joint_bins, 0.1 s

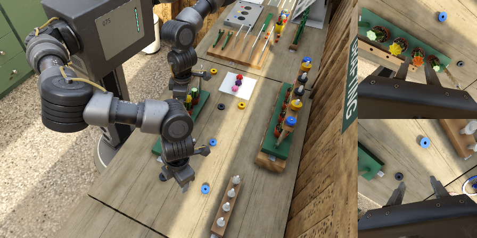R joints 106 26 -120 80 -70 19 -108, 604 -274 112, -1 1 -100, 95 -32 -1, 64. L joints 111 -5 -104 101 -70 17 44, 437 -32 152, 0 0 -100, 47 -88 0, 39. Torso joints 709. Camera 818 -540 847, -38 49 -78, 79 61 0

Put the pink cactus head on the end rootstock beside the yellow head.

128 128 128 127 128 128 128 149 129 136 124 129 129 128 131 90 128
